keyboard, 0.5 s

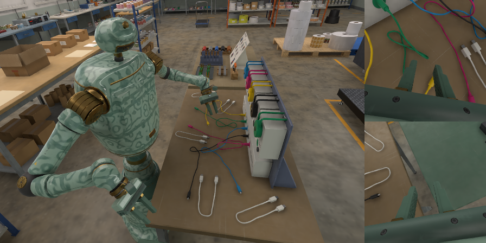R -145 652 377, 61 75 -27, -39 -1 -92, 32. L 162 726 1095, 30 76 -58, -88 -1 -47, 32. Base. Camera 1674, -3 58 81, 100 5 0

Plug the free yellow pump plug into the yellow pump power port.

L> a36 f44 w1 k1 e15
